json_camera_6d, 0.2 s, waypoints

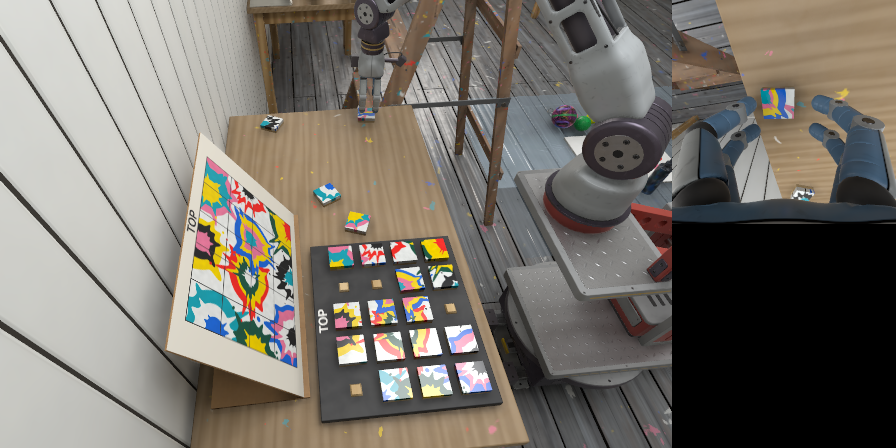R 93 -355 1153, 0 62 78, -5 78 -62, 61, tips 19 -38 146, 18 39 146, -18 39 146, -18 -38 147. Camera 746, -1 -63 -78
{"arm": {"position": [0.093, -0.355, 1.153], "rotation": [0.999, 0.036, -0.033, -0.049, 0.781, -0.622], "gripper": 0.061, "thumb": [0.019, -0.038, 0.146], "index": [0.018, 0.039, 0.146], "middle": [-0.018, 0.039, 0.146], "ring": [-0.018, -0.038, 0.147]}}

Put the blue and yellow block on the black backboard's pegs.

{"arm": {"position": [0.094, -0.361, 1.159], "rotation": [0.999, 0.036, -0.032, -0.048, 0.784, -0.618], "gripper": 0.060, "thumb": [0.019, -0.038, 0.146], "index": [0.018, 0.038, 0.146], "middle": [-0.018, 0.039, 0.146], "ring": [-0.018, -0.038, 0.147]}}
